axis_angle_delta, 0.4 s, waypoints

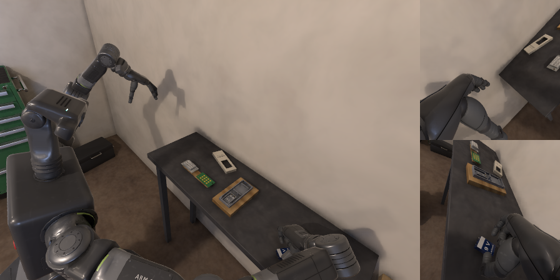R 564 -512 886, 0 0 -100, 49 87 0, 22, tips 16 21 106, 17 73 107, 6 44 74, -10 40 66, -21 39 59. L 472 283 1122, 0 0 -100, -99 17 0, 96, tips 15 12 123, 21 -106 124, 4 -106 125, -13 -107 122, -28 -104 102. Base. Camera 142 -584 1540, 54 61 -58, 78 -63 6

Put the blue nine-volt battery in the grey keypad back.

right position: 0.1 -0.1 -2.1; gripper: 1.7; thumb: 0.0 0.4 -0.1; index: 0.1 -0.3 -0.1; middle: 0.0 0.0 -0.1; ring: 0.0 0.0 -0.1; little: 0.0 0.0 -0.1
left position: 0.0 0.0 0.0
base: 0.0 0.0 0.0
